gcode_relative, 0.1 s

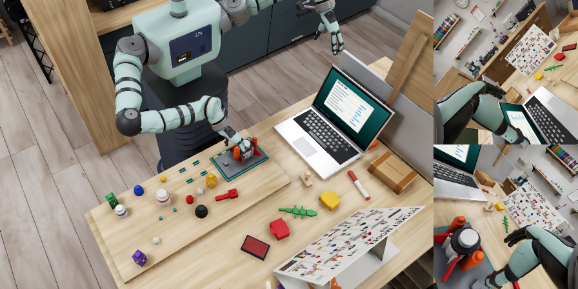R 448 -53 140, 5 2 -100, 96 28 5, 67, tips 12 -1 105, 18 79 106, 3 79 105. L 438 339 440, 0 0 -100, -100 0 0, 81, tips 13 10 103, 18 -89 104, 3 -90 105. Base. Camera 1097 -550 1254, -51 32 -80, 56 83 -2

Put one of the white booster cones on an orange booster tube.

T1 G91 G1 X3.2 Y-28.4 Z-3.0 A0.0 B0.2 C0.7 S67.0
T2 G91 G1 X0.0 Y-0.3 Z0.1
